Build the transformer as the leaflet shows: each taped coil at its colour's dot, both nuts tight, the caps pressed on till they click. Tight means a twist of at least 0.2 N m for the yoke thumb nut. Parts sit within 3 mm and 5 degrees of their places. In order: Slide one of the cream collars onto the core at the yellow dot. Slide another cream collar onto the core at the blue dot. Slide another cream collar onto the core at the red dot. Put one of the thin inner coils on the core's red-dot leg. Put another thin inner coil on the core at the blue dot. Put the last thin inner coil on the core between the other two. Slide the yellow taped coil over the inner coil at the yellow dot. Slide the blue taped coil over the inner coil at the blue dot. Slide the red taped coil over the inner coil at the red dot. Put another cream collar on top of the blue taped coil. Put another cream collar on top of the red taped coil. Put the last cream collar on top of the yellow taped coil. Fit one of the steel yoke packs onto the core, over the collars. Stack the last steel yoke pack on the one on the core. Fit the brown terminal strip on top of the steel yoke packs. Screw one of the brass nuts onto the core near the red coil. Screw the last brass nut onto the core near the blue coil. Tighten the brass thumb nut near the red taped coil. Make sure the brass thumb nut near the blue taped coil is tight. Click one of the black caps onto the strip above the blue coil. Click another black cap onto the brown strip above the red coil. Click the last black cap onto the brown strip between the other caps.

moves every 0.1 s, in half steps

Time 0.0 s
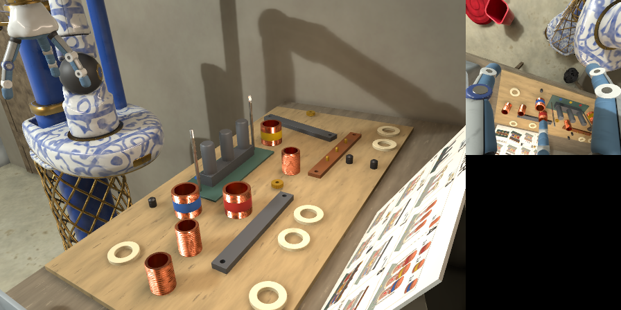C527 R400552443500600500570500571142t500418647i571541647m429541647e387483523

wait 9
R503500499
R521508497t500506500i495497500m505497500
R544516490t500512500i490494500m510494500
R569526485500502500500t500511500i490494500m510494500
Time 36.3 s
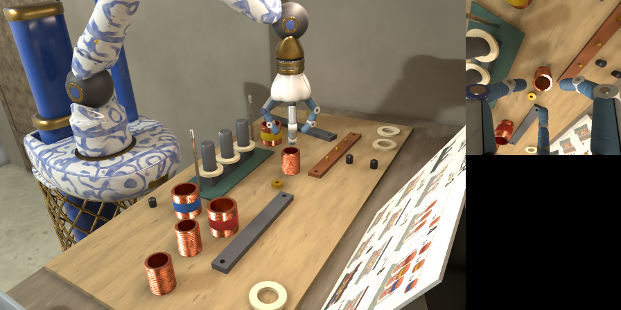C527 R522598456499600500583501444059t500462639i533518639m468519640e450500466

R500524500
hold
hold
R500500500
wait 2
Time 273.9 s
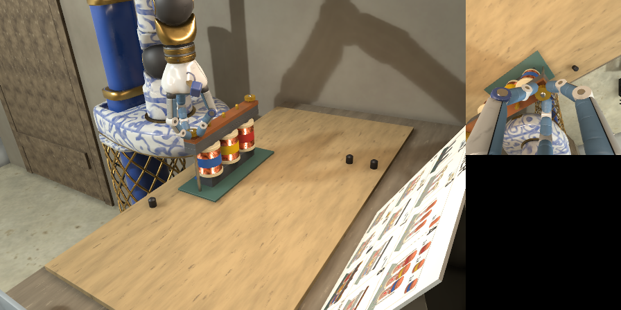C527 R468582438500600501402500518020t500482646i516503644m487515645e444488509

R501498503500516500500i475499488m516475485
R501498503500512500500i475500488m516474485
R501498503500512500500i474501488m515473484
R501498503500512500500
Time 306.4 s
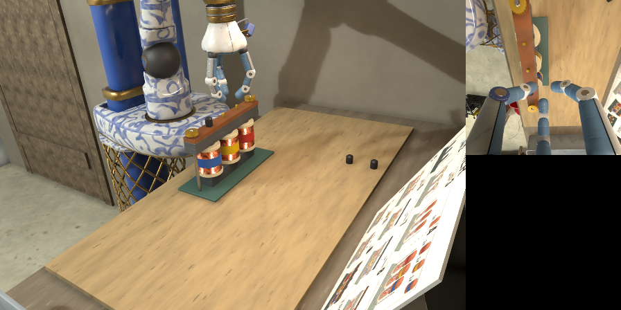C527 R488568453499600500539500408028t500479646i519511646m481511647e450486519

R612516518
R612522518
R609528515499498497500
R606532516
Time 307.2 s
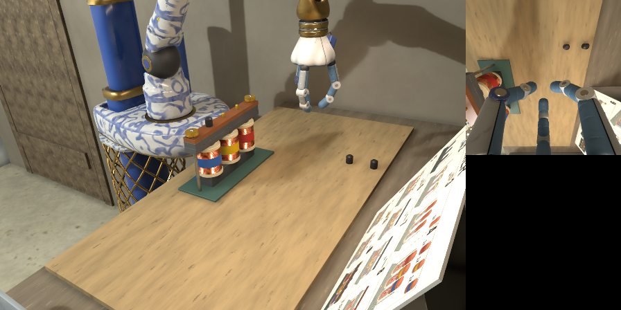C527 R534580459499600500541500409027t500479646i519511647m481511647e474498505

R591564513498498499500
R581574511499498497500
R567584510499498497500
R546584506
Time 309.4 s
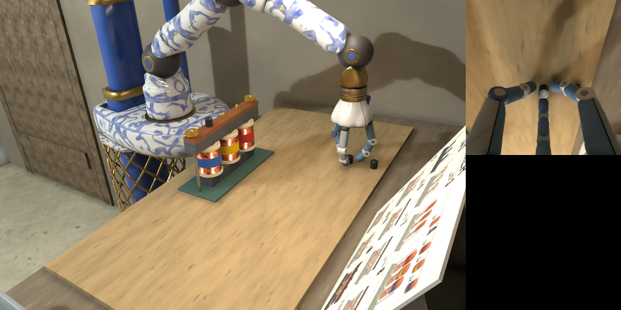C527 R557617461500600500542500409026t500479646i518511647m483510647e495519497

Rt500504500i496497500m505497500
Rt500504500i496497500m505497500
Rt500504501i495498500m505497500
Rt500504501i495498500m505497500
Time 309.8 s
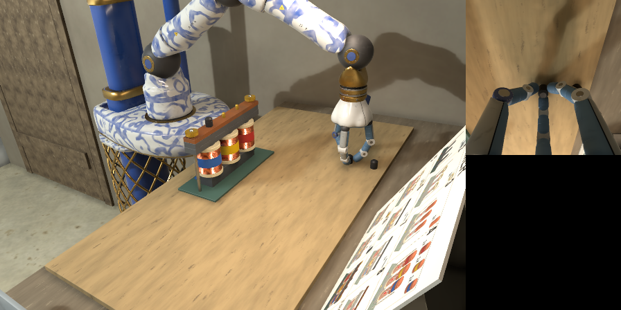C527 R557617461500600500542500409015t500483647i514508647m488507647e495519497

Rt500501500i499500499m501499499
Rt500508495i489494493m511493493
Rt500516491i479488486m521488485
Rt500522487i473484480m527485479
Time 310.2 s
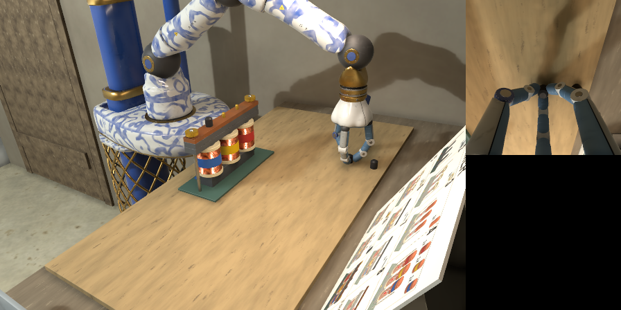C527 R558617461500600500542500409011t500485646i512507646m489506646e495519497

Rt500520488i474485481m526485480
R500492500t500520488m526486481
R500480500m525487482
R494458501500498500500i475484481
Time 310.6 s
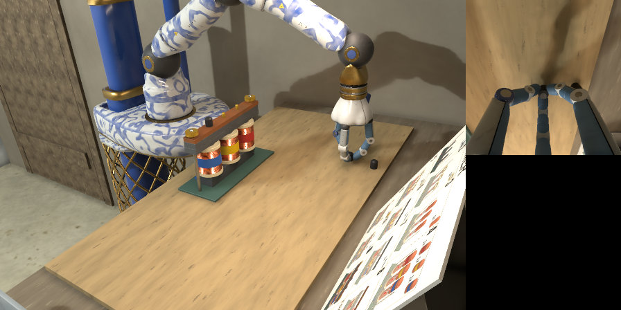C527 R558616461500600500542500409010t500486645i512507646m490505645e494518498

R484434502500496500500
R469418504500494500500
R452412507500492500500
R437416509502492501500
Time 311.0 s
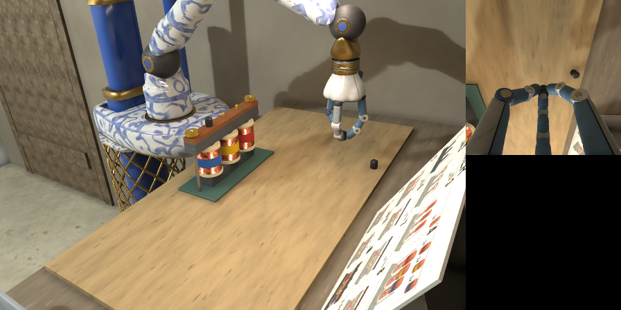C527 R551600462501600499546499411010t500486645i512507646m490505645e486508501

R425422509502492501500
R420430510501490503500
R414434511501490503500
R409440513502490501500m526488482
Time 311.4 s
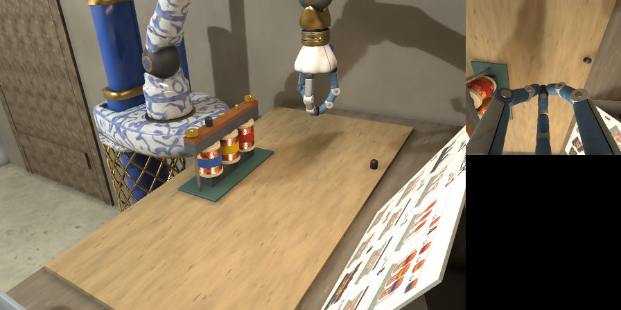C527 R535584465501600499552499415010t500486645i512507646m490505645e471495508

R406448513502490501500
R404452512501492503500
R401456513501492503500
R400462514502490504500
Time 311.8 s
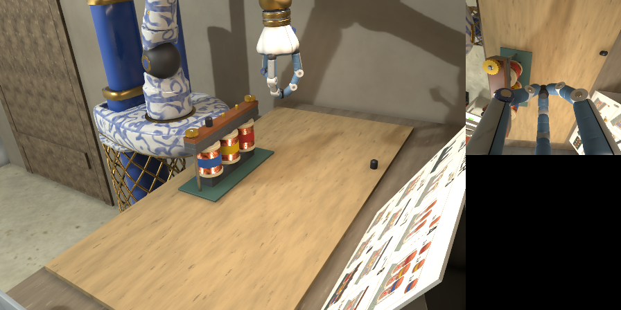C527 R514574468501600499558499418010t500486645i512507646m490506645e456487519

R399470513502490504500
R406482513502492501500
R417498511502494501500
R441514507501496503500
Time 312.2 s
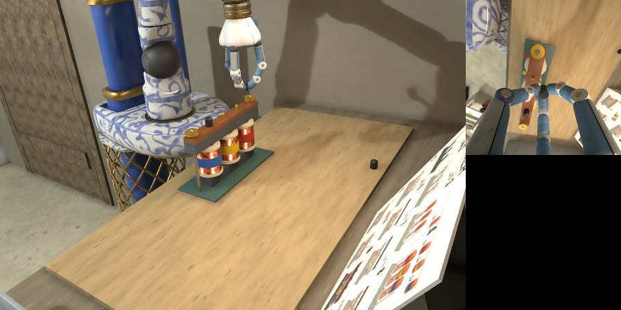C527 R495570471501600500563499422010t500486645i512507646m490506645e445484530

R472530503
R490530501
R497518501
hold
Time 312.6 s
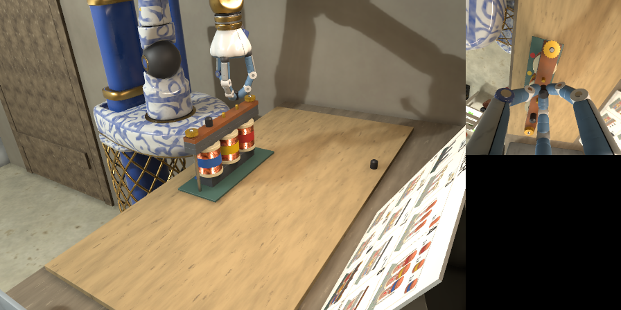C527 R491575471500600500563500422010t500486645i512507646m490506645e444483531

R500502500
Ri475483481m526489483
hold
hold
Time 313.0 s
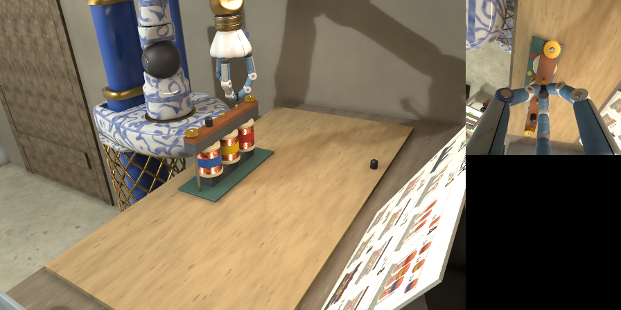C527 R491576471500600500563500422010t500486645i512506646m491506646e444483530

R500500500
R501504503
R501508506
R503510507
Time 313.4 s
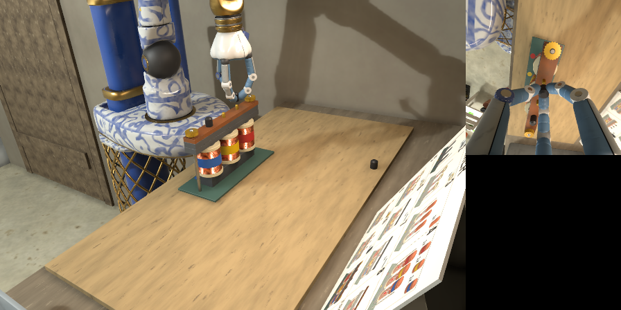C527 R491577472500600500563500422010t500486645i513506646m491506646e444484530

R503510507
R501510506
R501512503
R502512501i473485480m524488483
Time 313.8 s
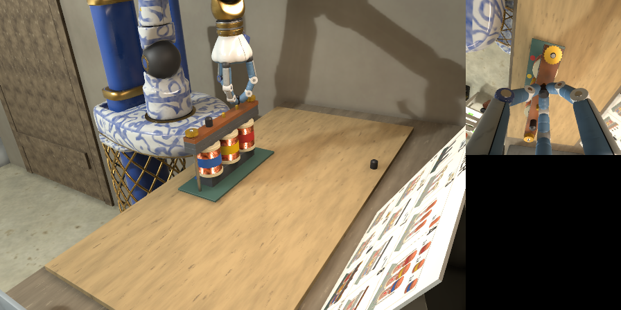C527 R492579473500600500563500422010t500486645i513506646m491506646e445484530

R500510500
R500510500
R500510500
hold
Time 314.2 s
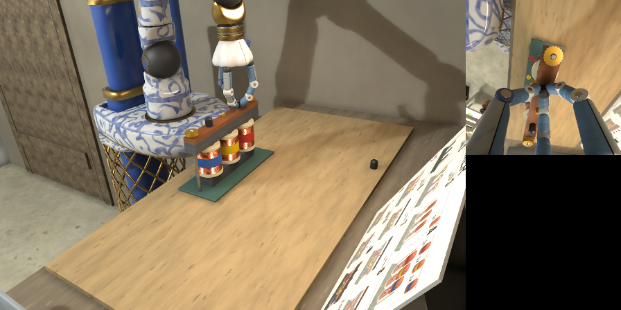C527 R492581473500600500563500422010t500486645i512506646m491506646e445484529

hold
hold
R499504502
R499508502
R500510500
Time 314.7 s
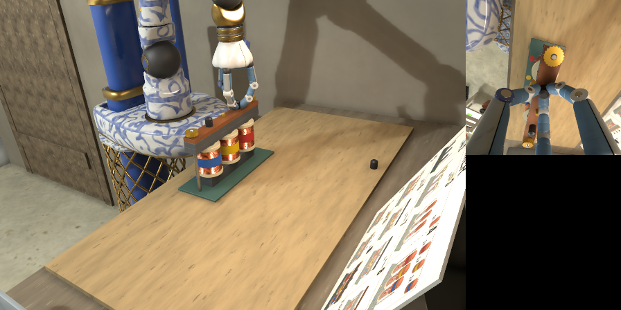C527 R492582473500600499563500422010t500487645i512506646m491506646e446484529

R500514500
hold
hold
R501500498500500500500
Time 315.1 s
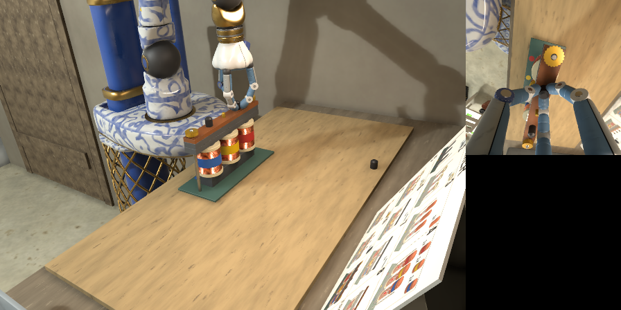C527 R492582473500600499563499422009t500487645i512506646m491506645e446484529

hold
hold
hold
R500500500
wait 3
Rt501519489i474485481m523489484
R500504500t500509496i487492493m512495494
R499510502t500499500i499500500m501500500
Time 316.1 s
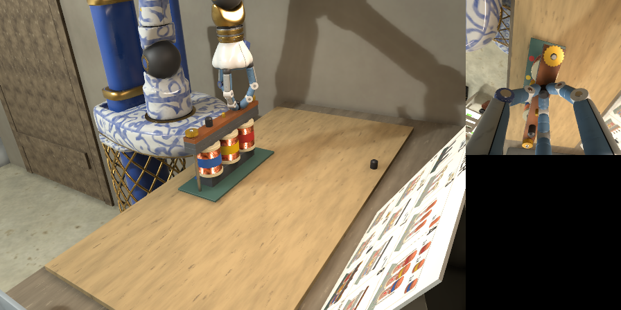C527 R492582473500600499563499422010t500486645i513506646m491506646e446484529

R501512503502500501500i501500500m499500500
Rt500498500i501500500m499501500
Rt500498500i502501500m499501500
Rt500497500i503502500m497502500
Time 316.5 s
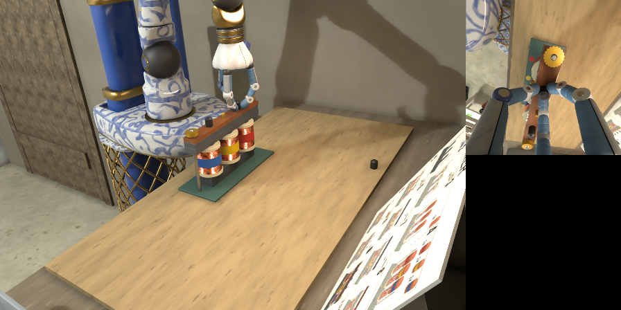C527 R492583473500600500563500422013t500485645i514507645m489507645e446484529

Rt500493501i505503501m492505501
Rt500491502i506504502m491505502
Rt500490502i507504502m490505502
Rt500497501i508504503m490505503
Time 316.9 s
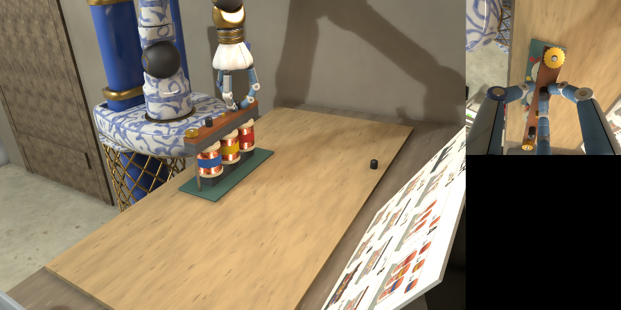C527 R492583473500600500563500422024t500475646i515509644m485509644e446484529

Rt500502500i509505503m490505503
Ri509505504
R501490498m491505504
R501468498i508505504
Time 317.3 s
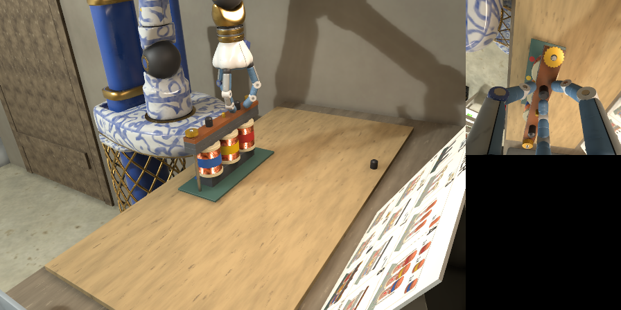C527 R492582473500600500563500422031t500478646i520512647m478513647e446484529

R500448500i502501501m499500501
R503438499i497498499m505497499
R518450495500498500500i495497499
R543470489m504498499
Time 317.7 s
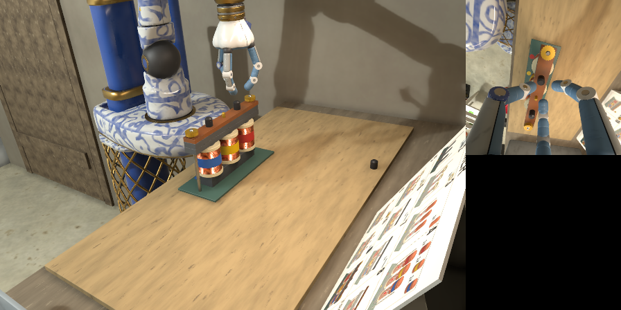C527 R494570472500600500564500423030t500478646i520512647m480512647e444483532

R570488483
R591504477500498500500
R600516474500496500500
R604522474
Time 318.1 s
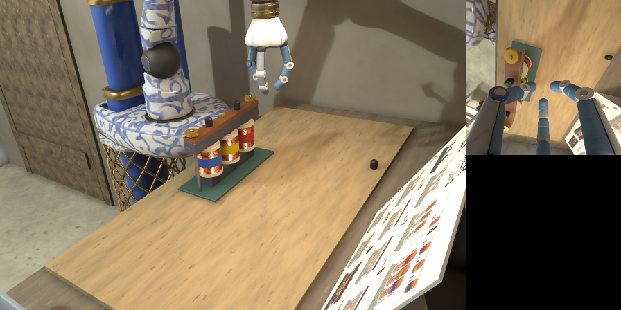C527 R511571468499600500565501424028t500478646i519511647m481511647e454486521

R603528476499496497500
R603534476499496497500
R602538475498496499500
R602540475498496499500
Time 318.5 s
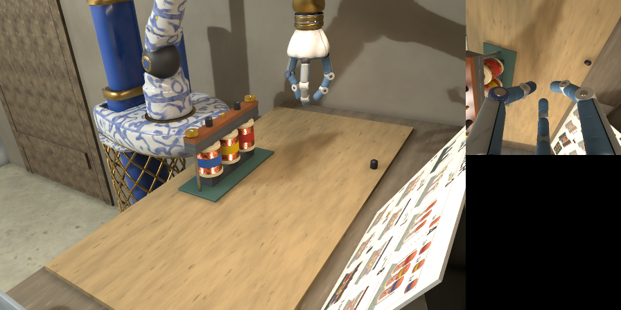C527 R535578462499600501567501426028t500478646i519511647m481511647e470495508

R598544477
R598548477498496496500
R596554476
R591558477499496497500
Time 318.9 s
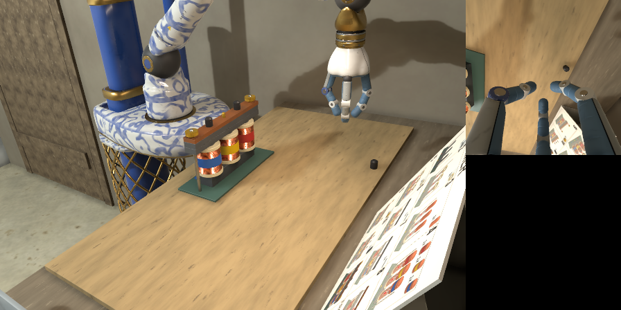C527 R555588457499600501569501428028t500478646i519511647m481511647e486509499

R582566479498496499500
R574574481497496498500
R555574485
R530568493499498497500
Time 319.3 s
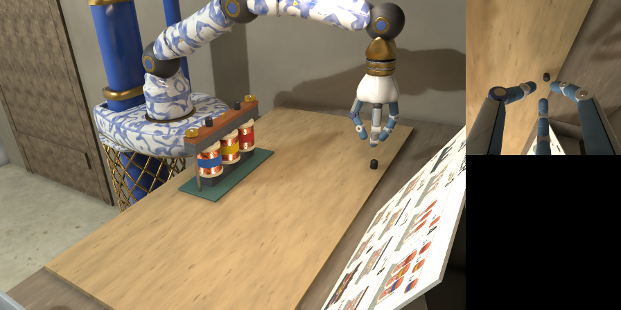C527 R569603453499600500571501429028t500478646i519511647m481511647e500528495

R511546498
R503522499
hold
hold
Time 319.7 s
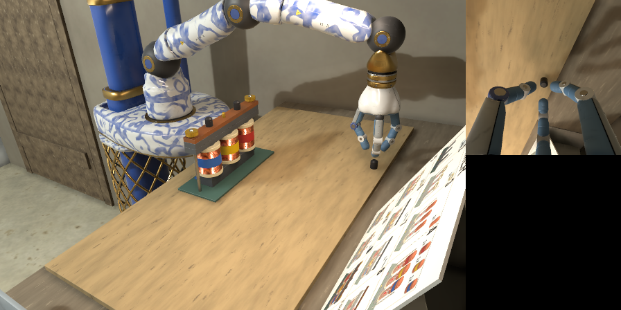C527 R570608453500600500571500429028t500478646i519511647m481511647e501532494

hold
R498504499i501500500
R499522497t500498501i502501500m499501500
R499542497
